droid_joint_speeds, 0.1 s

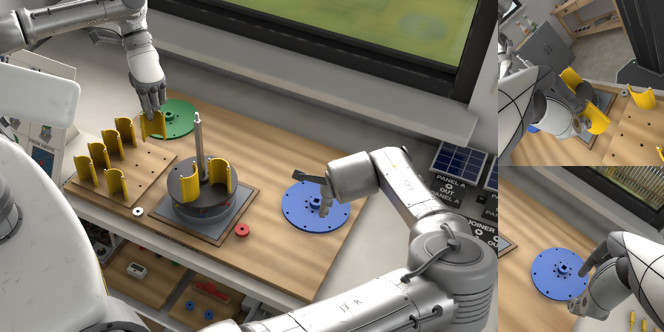R joints 79 28 -90 72 -106 33 -142, 655 90 140, -10 14 -98, 82 57 0, 23, tips 14 23 134, 17 78 136, 7 47 80, -11 44 71. L joints 20 77 -19 92 120 -90 -89, 476 496 197, -2 -8 -100, 20 98 -8, 0, tips 18 -44 134, 18 -58 135, 7 -48 68, -11 -47 60. Torso joints 825. Camera 39 -471 1086, 42 56 -72, 80 -60 0

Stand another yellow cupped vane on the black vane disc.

[0.00, 0.00, 0.00, 0.01, -0.01, 0.00, 0.01, 0.78, 0.000, 0.000, 0.000, 0.000, 0.000, 0.000, 0.000, 0.000, 0.000, 0.000, 0.000, 0.000, 0.27, -0.20, -0.07, -0.05, -0.25, 0.42, 0.78, 1.00, 0.000, 0.000, 0.000, 0.000, 0.000, 0.000, 0.000, 0.000, 0.000, 0.000, 0.000, 0.000, 0.000]
